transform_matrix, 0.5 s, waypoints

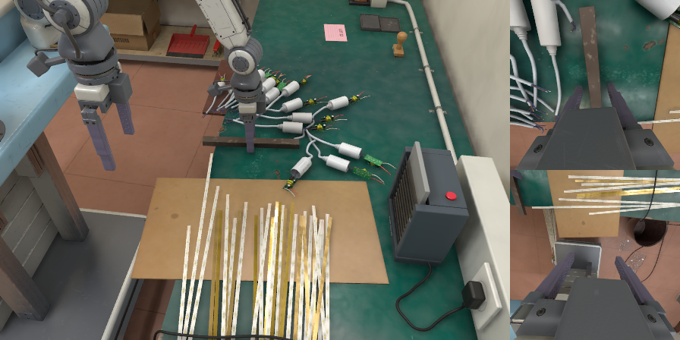R 561 -175 1006, 0 0 -100, 0 -100 0, 80. L 742 139 766, 5 1 -100, 9 -100 0, 48. Camera 858 -670 1477, -9 70 -71, 99 13 0
right matrix: 1.000 0.000 0.000 0.561 0.000 -1.000 0.000 -0.175 0.000 0.000 -1.000 1.006; gripper: 0.080
left matrix: 0.995 0.086 0.049 0.742 0.086 -0.996 0.008 0.139 0.049 -0.004 -0.999 0.766; gripper: 0.048

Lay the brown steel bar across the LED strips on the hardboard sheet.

left matrix: 0.995 0.086 0.049 0.742 0.086 -0.996 0.008 0.139 0.050 -0.003 -0.999 0.776; gripper: 0.000
